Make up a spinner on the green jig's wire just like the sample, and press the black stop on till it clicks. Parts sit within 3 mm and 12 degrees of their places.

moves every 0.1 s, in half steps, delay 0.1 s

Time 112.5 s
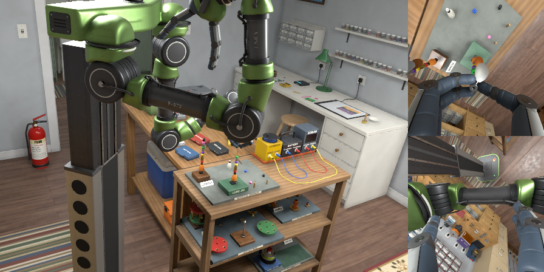C525 R492549483464593508589537474126t500425645i512574647m488574647e527590469 L555692629501600502586500449001t500510629i512491630m488492630e465672600

L494512498
L496514498
L498518500
L498522498
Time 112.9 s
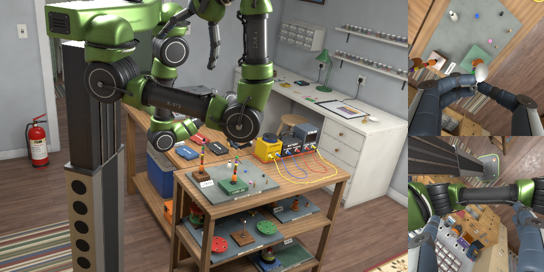C525 R492549482464593508589537474126t500425645i512574647m488574647e527590469 L555694629503600506588501452001t500510629i512491630m488492630e463672599

L496524498
L496530498
L496536500
L496536500
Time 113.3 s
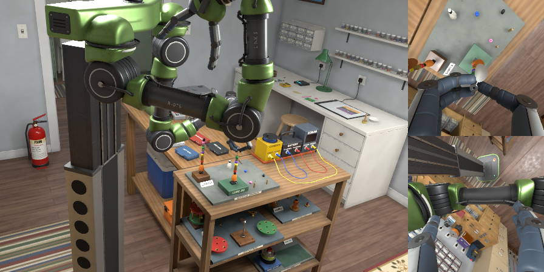C525 R492549482464593508589537474126t500425645i512574647m488574647e527590469 L555698629502600506587501452001t500510629i512491630m488492630e461672598

L496532498
L496522498
hold
hold
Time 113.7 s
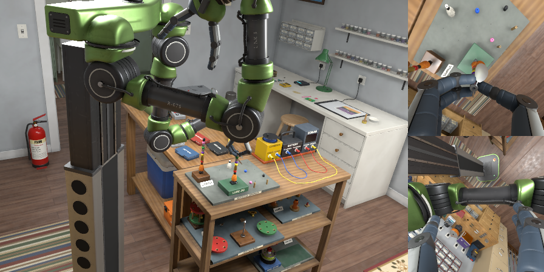C525 R492549482464593508589537474126t500425645i512574647m488574647e527590469 L555703629502600506587501452001t500510629i512491630m488492630e459671597

hold
Lt500499500i500502499
Li500501500
Lt500501500i500499500m500499500
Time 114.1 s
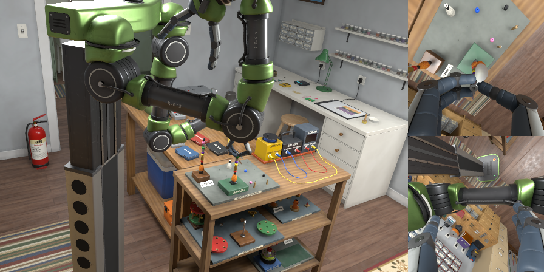C525 R492549482464593508589537474126t500425645i512574647m488574647e527590469 L555703629503600506588501452001t500510629i512491630m488492630e459671597

L498500500t500502500i500498500m500497500
Lt500504500i500496500m500496500
Lt500505500i500495500m500495500
Lt500509500i500491500m500488500
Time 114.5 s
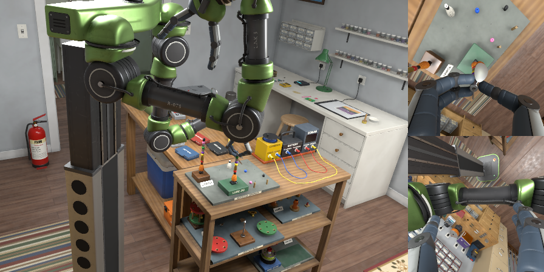C525 R492549482464593508589537474126t500425645i512574647m488574647e527590469 L555703629503600506588501452009t500514629i512487631m488489630e460671597

Lm500490500
Lm500494500
hold
hold
hold
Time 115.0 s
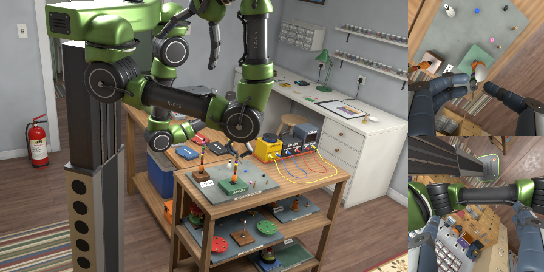C525 R492549482464593508589537474126t500425645i512574647m488574647e527590469 L555703629503600506588501452024t500521629i512480631m488480630e460671597

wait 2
L496498498
L494482500
L492462502
L492440506
L498436514500502500500
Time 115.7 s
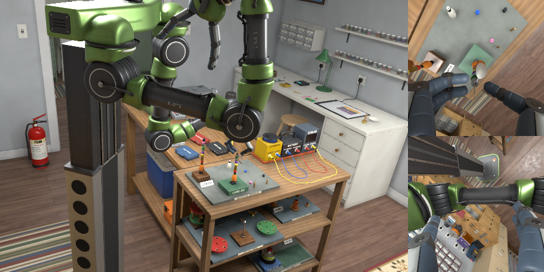C525 R492549482464593508589537474126t500425645i512574647m488574647e527590469 L554698629503600506588501452024t500521629i512480631m488480630e461672598

L511472538498504500500
L526524563496506500500
L536574567494508500500
L543600553494508498500
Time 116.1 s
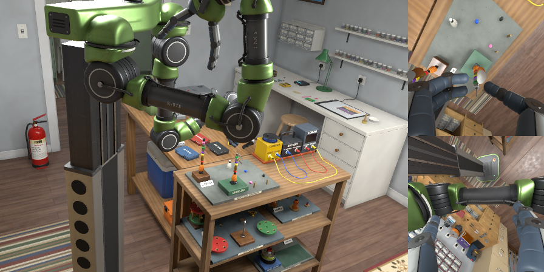C525 R492549482464593508589537474126t500425645i512574647m488574647e527590469 L558698638503600504586500449024t500521629i512480631m488480630e469672602

L545612533494508498500
L548614517496506498500
L550614507496506498500
L554614501496506498500
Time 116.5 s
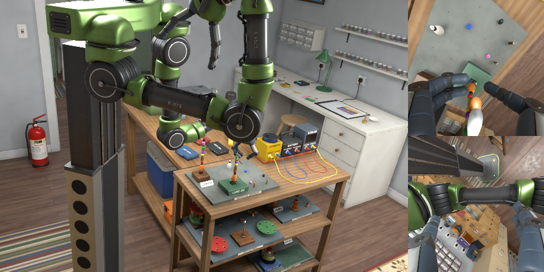C525 R492549483464593508589537474126t500425645i512574647m488574647e527590469 L567718643503600500584497445024t500521629i512480631m488480630e474671605

L556614499496506498500
L554610497496506498500
L538594495
L522574495498502498500
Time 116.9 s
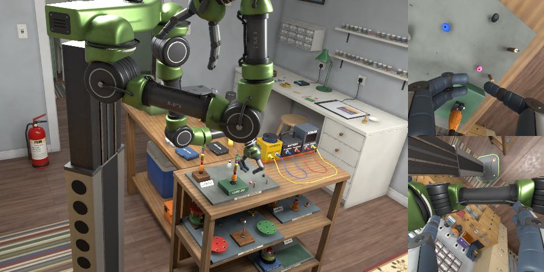C525 R492549482464593508589537474126t500425645i512574647m488574647e527590469 L577737643503600497582496442024t500521629i512480631m488480630e483670610

L506544496
hold
hold
hold
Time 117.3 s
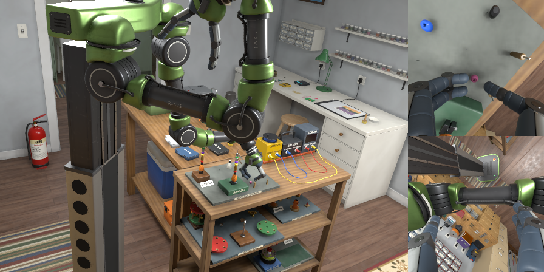C525 R492549482464593508589537474126t500425645i512574647m488574647e527590469 L578743642504600497581495442024t500521629i512480631m488480630e485670611

hold
L496514498500502498500
L496526498
L494536496
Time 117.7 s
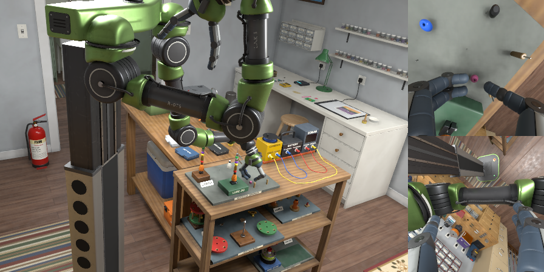C525 R492549482464593508589537474126t500425645i512574647m488574647e527590469 L578745642505600497581494442024t500521629i512480631m488480630e485670611

L496532498
L494522498
L496510498
hold
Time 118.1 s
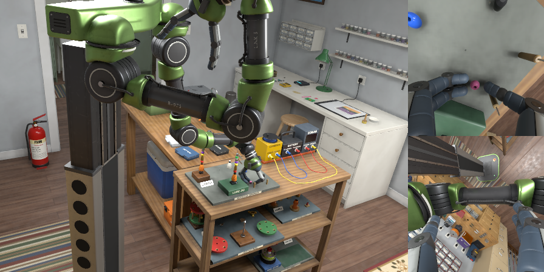C525 R492549482464593508589537474126t500425645i512574647m488574647e527590469 L578749642505600497581494441024t500521629i512480630m488480630e486669612

hold
Lm500500501
Lt500496500i500504501m500503501
Lt500495500m500504501
Lt500495500i500505500m500505500
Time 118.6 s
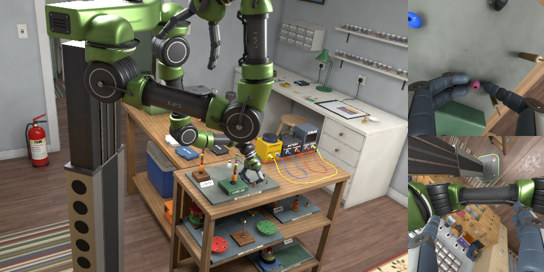C525 R492549482464593508589537474126t500425645i512574647m488574647e527590469 L578749642505600497581494441019t500518629i512482631m488482631e486669612

L496502496500500500500t500495500i500505500m500505500
Lt500495500i500505500m500505500
Lt500495500i500505500m500505500
L496502498t500495500i500505500m500505500
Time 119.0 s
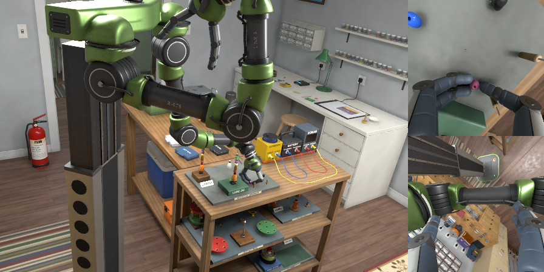C525 R492549482464593508589537474126t500425645i512574647m488574647e527590469 L578749642505600497581494441008t500513629i512488631m488487630e486669611

Lt500495500i500505500m500505500
Lt500499500i500500499m500500499
Lt500498498i500501499m500501499
L494500500
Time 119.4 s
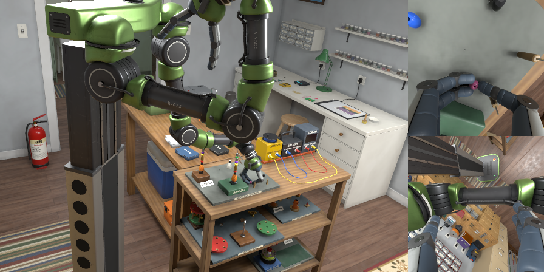C525 R492549482464593508589537474126t500425645i512574647m488574647e527590469 L578749642505600497581494441006t500512630i512489631m488488631e486669612

L496484500t500496498i500502499m500503499
L494462498t500497499
L488432500
L476408501
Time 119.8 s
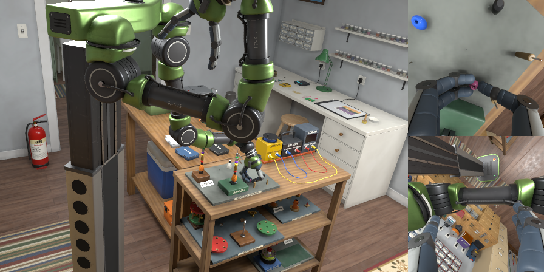C525 R492549483464593508589537474126t500425645i512574647m488574647e527590469 L578744642505600497581494441004t500511629i512490630m488489631e484670611

L466392505
L456388505
L454386505
L452386503
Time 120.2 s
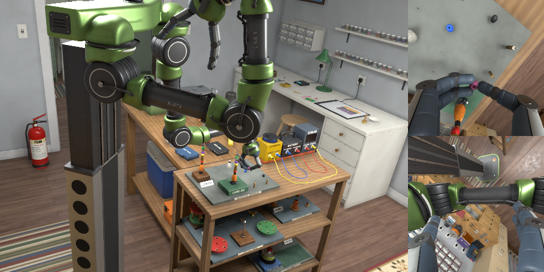C525 R492549482464593508589537474126t500425645i512574647m488574647e527590469 L572724643505600497581494441004t500511629i512490630m488489631e478671608

L452388499
L450390493
L446394481
L443400469
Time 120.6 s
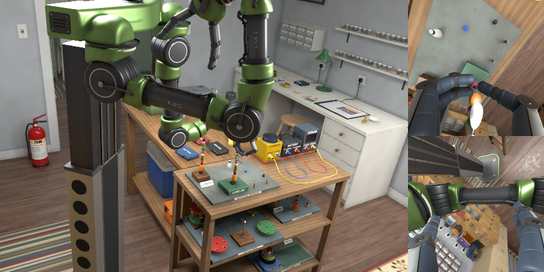C525 R492549483464593508589537474126t500425645i512574647m488574647e527590469 L563704643505600497581494442004t500511629i512490630m488489631e474671605

L443414449
L448432433
L460458431
L472482441
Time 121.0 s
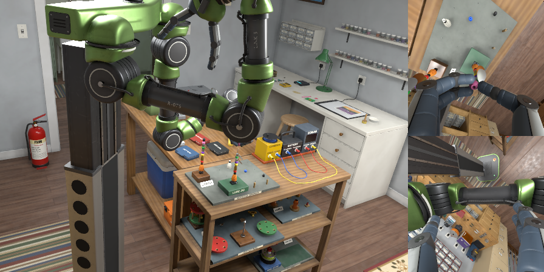C525 R492549482464593508589537474126t500425645i512574647m488574647e527590469 L555691633505600498581494442004t500511629i512490630m488489631e468672601

L483498464
Lt500498499m500502499
hold
hold
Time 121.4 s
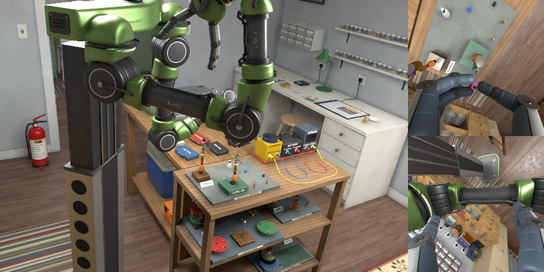C525 R492549482464593508589537474126t500425645i512574647m488574647e527590469 L553691628505600497581495441005t500511629i512490630m488489631e465672599

hold
L502504500
L506508500500500502500
L508510500
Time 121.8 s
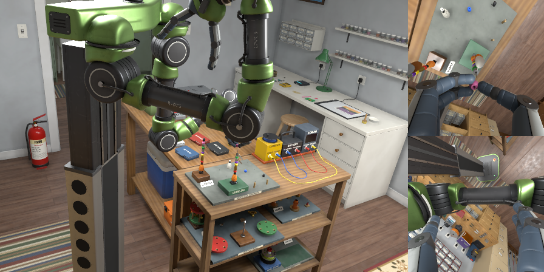C525 R492549482464593508589537474126t500425645i512574647m488574647e527590469 L554691628504600497581495441005t500511629i512490630m488489631e465672600

L504512500
L500514500
L498518498
L496520498
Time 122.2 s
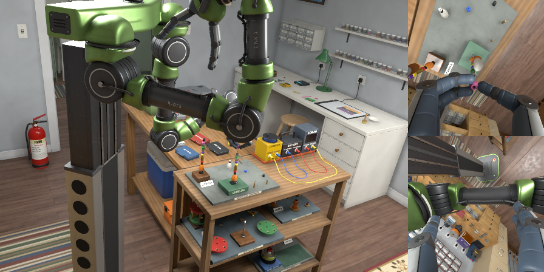C525 R492549483464593508589537474126t500425645i512574647m488574647e527590469 L555694629504600497581495442005t500511629i512490630m488489631e466672600

L496524498
L496526498
L496528498
L496520498
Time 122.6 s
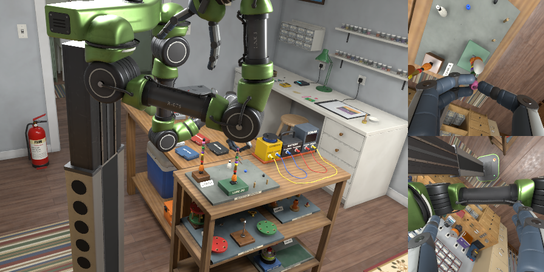C525 R492549482464593508589537474126t500425645i512574647m488574647e527590469 L555698629503600497581495441004t500511629i512490630m488489631e464672599

hold
hold
hold
Lt500499500i500501500
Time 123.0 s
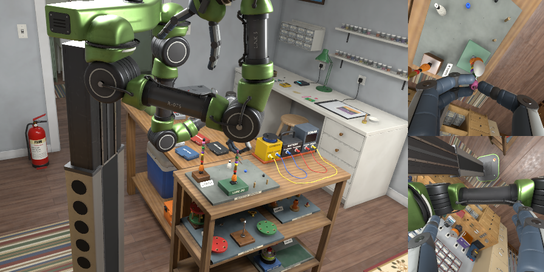C525 R492549482464593508589537474126t500425645i512574647m488574647e527590469 L555699629504600497581495441004t500511629i512490630m488489631e464672599

Lm500501500
Lt500501500i500499500m500499500
Lt500502500i500498500m500498500
Lt500504500i500496500m500496500
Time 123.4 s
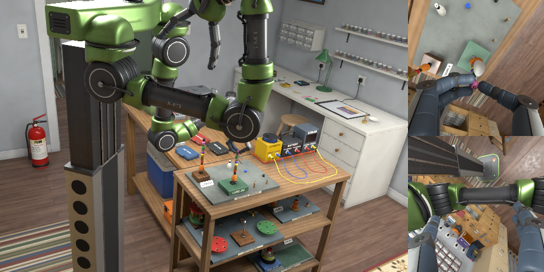C525 R492549482464593508589537474126t500425645i512574647m488574647e527590469 L555699629504600497581495441007t500512630i512489631m488488631e464672599

Lt500504500i500495500m500495500
Lt500507500i500493500m500494500
hold
hold
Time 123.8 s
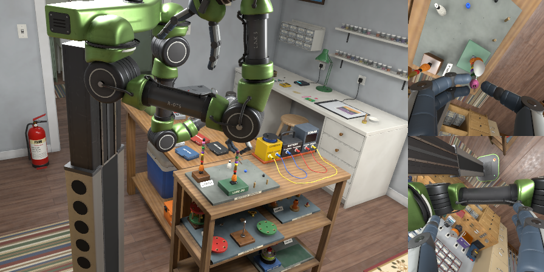C525 R492549482464593508589537474126t500425645i512574647m488574647e527590469 L555699629504600497581495441020t500519630i512482631m488482631e464672599

hold
Lm500499500
hold
L496498500
L494482500
L494464506
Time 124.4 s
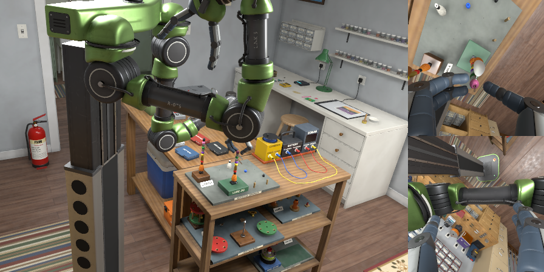C525 R492549482464593508589537474126t500425645i512574647m488574647e527590469 L555698629504600497581495441022t500520630i512481631m488481631e464672599

L503464524
L519480547502500498500
L536516565502498498500
L552548571504498496500
